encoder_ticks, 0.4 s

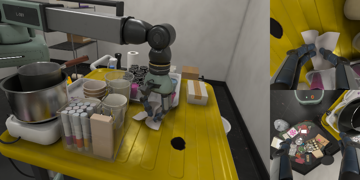R joints -25 109 178 0 -109 -65, 561 73 241, 0 0 -100, 0 100 0, 126, tips 0 -75 146, 12 74 147, -12 74 147. L joints 33 87 272 0 -86 -11, 637 549 17, 2 1 -100, -93 -38 -3, 9, tips 0 20 145, 12 -8 147, -12 -4 146. Torso joints 633. Camera 998 258 338, -77 45 -45, 49 87 4
1759,3286,178,2048,810,1312,126,0,-75,146,12,74,147,-12,74,147,2422,3043,272,2049,1072,1927,9,0,20,145,12,-8,147,-12,-4,146,633

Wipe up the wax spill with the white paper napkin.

1759,3286,177,2048,810,1312,126,0,-75,146,12,74,147,-12,74,147,2422,3050,271,2049,1064,1926,4,0,21,145,12,0,146,-12,0,147,633
